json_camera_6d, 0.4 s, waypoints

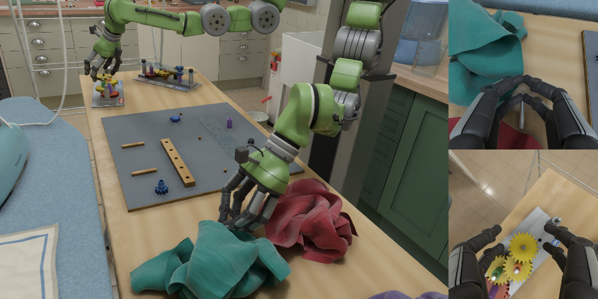R -446 -279 1229, -46 64 62, 46 -42 78, 70, tips 18 -43 147, 18 43 147, -18 43 147, -18 -43 147. L 15 135 629, -53 84 13, -51 -44 74, 0, tips 18 6 146, 18 -6 147, -18 -6 145, -18 5 145. Base. Camera 454, 4 -87 -49
{"right": {"position": [-0.446, -0.279, 1.229], "rotation": [-0.757, -0.646, 0.100, 0.462, -0.420, 0.781], "gripper": 0.070, "thumb": [0.018, -0.043, 0.147], "index": [0.018, 0.043, 0.147], "middle": [-0.018, 0.043, 0.147], "ring": [-0.018, -0.043, 0.147]}, "left": {"position": [0.015, 0.135, 0.629], "rotation": [-0.675, -0.327, -0.661, -0.510, -0.441, 0.738], "gripper": 0.000, "thumb": [0.018, 0.006, 0.146], "index": [0.018, -0.006, 0.147], "middle": [-0.018, -0.006, 0.145], "ring": [-0.018, 0.005, 0.145]}, "base": [0.000, 0.000, 0.000]}

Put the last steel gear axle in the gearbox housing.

{"right": {"position": [-0.446, -0.279, 1.230], "rotation": [-0.757, -0.646, 0.100, 0.462, -0.420, 0.781], "gripper": 0.071, "thumb": [0.018, -0.044, 0.147], "index": [0.018, 0.043, 0.147], "middle": [-0.018, 0.043, 0.147], "ring": [-0.018, -0.043, 0.147]}, "left": {"position": [0.010, 0.133, 0.632], "rotation": [-0.681, -0.333, -0.653, -0.497, -0.445, 0.745], "gripper": 0.000, "thumb": [0.018, -0.004, 0.142], "index": [0.018, 0.009, 0.140], "middle": [-0.018, 0.009, 0.140], "ring": [-0.018, -0.008, 0.140]}, "base": [0.000, 0.000, 0.000]}
